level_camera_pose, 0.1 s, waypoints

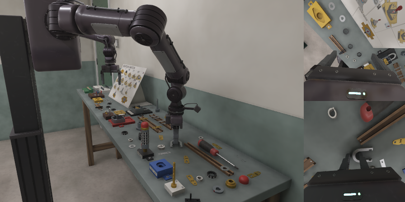R 101 396 837, 0 100 0, -7 0 -100, 28. L -279 240 1406, 1 100 0, 97 -1 -23, 110. Base. Camera 411, 0 26 97, 100 1 0
R525599459500600500493500400028 L430560601501600500597499477110 B500500500

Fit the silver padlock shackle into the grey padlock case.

R525599459500600500493500400000 L430560601500600500597500476110
